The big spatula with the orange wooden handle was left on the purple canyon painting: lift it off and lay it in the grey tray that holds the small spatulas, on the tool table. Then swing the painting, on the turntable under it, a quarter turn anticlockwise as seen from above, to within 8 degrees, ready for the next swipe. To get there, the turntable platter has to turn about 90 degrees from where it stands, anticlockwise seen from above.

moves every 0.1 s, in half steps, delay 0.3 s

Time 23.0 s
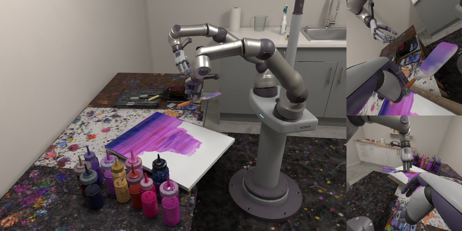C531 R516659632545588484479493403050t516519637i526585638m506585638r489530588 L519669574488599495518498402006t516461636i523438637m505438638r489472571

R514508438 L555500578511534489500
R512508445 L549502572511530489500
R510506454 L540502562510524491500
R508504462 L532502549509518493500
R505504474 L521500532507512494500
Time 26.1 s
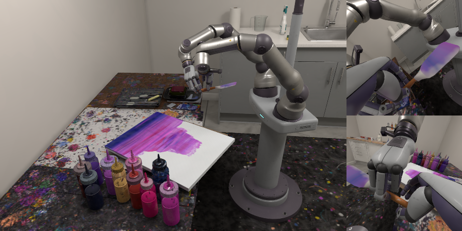C531 R528674608544588482474493404031t517528637i525576638m505574637r489531588 L541669605503599512476512404007t515461636i523438637m505438638r489472571

Rt500504500i500496500m500496500
Ri500496500m500496500
Rt500504500i500496500m500495500
Rt500504500i500496500
Ri500496500m500495500
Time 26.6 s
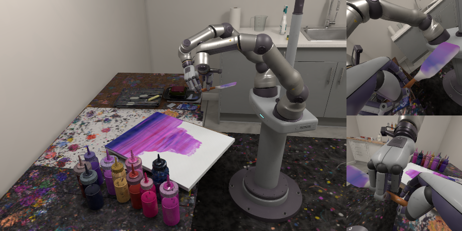C531 R528674608544588482474493404019t517533637i524569638m506567638r489531588 L541669605503599512476512404007t515461636i523438637m506438638r489472571

Rt499501500i500496500m500500499
Rt499499500i500495500m500501500
Rt501512496i500496498m500494497r500500498
Rt502524492i499490496m500488495r500498495
Rt504533486i499486493m500484492
